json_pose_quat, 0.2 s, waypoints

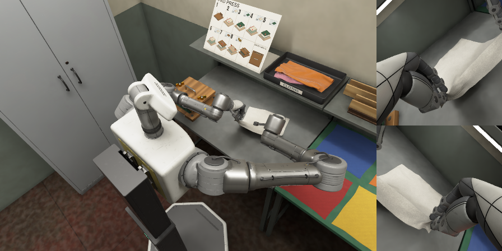R 637 -139 926, 6 2 -100, 94 33 7, 0, tips 17 40 135, 26 53 135, 6 52 136, -11 47 60. L 593 60 919, 0 0 -100, -100 5 0, 0, tips 17 -43 133, 25 -58 135, 6 -56 133, -11 -47 60. Base. Camera -179 -552 2050, 37 53 -76, 71 -69 -14
{"right": {"position": [0.637, -0.139, 0.926], "rotation": [0.019, 0.577, 0.816, 0.027], "gripper": 0.000, "thumb": [0.017, 0.040, 0.135], "index": [0.026, 0.053, 0.135], "middle": [0.006, 0.052, 0.136], "ring": [-0.011, 0.047, 0.060]}, "left": {"position": [0.593, 0.060, 0.919], "rotation": [0.000, -0.689, 0.725, -0.001], "gripper": 0.000, "thumb": [0.017, -0.043, 0.133], "index": [0.025, -0.058, 0.135], "middle": [0.006, -0.056, 0.133], "ring": [-0.011, -0.047, 0.060]}, "base": [0.000, 0.000, 0.000]}

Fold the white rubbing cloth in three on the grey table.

{"right": {"position": [0.615, -0.141, 0.955], "rotation": [0.010, 0.584, 0.812, 0.014], "thumb": [0.020, 0.064, 0.126], "index": [0.023, 0.043, 0.131], "middle": [0.005, 0.042, 0.130], "ring": [-0.011, 0.046, 0.061]}, "left": {"position": [0.582, 0.060, 0.949], "rotation": [0.000, -0.676, 0.737, -0.001], "thumb": [0.018, -0.059, 0.127], "index": [0.023, -0.050, 0.132], "middle": [0.006, -0.050, 0.130]}}
